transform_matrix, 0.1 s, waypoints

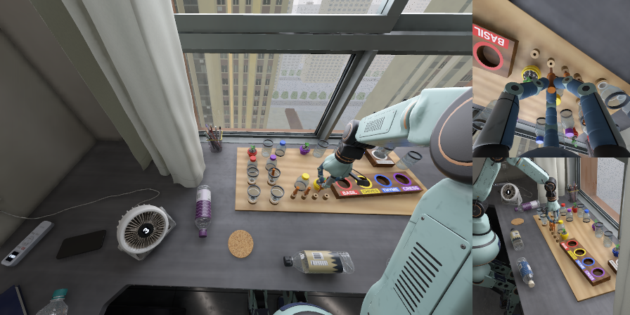R 418 -145 146, 1 -1 -100, 0 100 -1, 9, tips 0 -12 146, 11 7 146, -11 6 146. Base. Camera 55 211 691, 67 1 -74, 2 -100 0
matrix: -1.000 -0.001 0.007 0.418 -0.001 1.000 -0.010 -0.145 -0.007 -0.010 -1.000 0.146; gripper: 0.009; thumb: 0.000 -0.012 0.146; index: 0.011 0.007 0.146; middle: -0.011 0.006 0.146
base: 0.000 0.000 0.000

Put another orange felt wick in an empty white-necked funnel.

matrix: -1.000 -0.001 0.005 0.417 -0.001 1.000 -0.009 -0.138 -0.005 -0.009 -1.000 0.174; gripper: 0.000; thumb: 0.000 -0.008 0.144; index: 0.006 0.004 0.143; middle: -0.007 0.003 0.144
